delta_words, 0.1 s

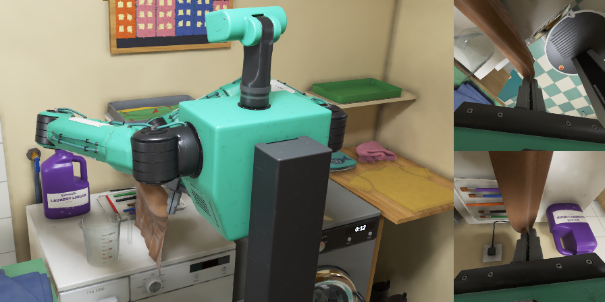R -267 765 1690, -39 81 43, -74 0 -67, 2. L -128 780 1435, -21 97 -10, 91 16 -38, 2. Base. Camera 991, 2 38 93, 100 -5 0

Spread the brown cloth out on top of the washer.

R right 7 down 13 away 4 ccw 1 open 3 L right 6 down 12 away 4 tipaway 0 close 1 B500500500
